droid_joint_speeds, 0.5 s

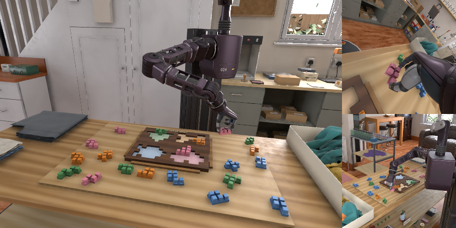R joints 62 71 -84 115 102 -48 -51, 380 -190 78, 0 0 -100, 14 99 0, 29, tips 12 11 104, 13 67 105, 6 37 53, -9 35 47, -18 35 43. Torso joints 697. Base. Camera 992 -727 444, -85 39 -36, 41 91 3

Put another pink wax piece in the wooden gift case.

[-0.15, 0.43, 0.07, 0.27, -1.52, 0.27, 2.57, 0.83, 0.000, 0.000, 0.000, 0.000, 0.000, 0.000, 0.000, 0.000, 0.000, 0.000, 0.000, 0.000, 0.000, 0.000, 0.000, 0.000, 0.000, 0.000, 0.000]
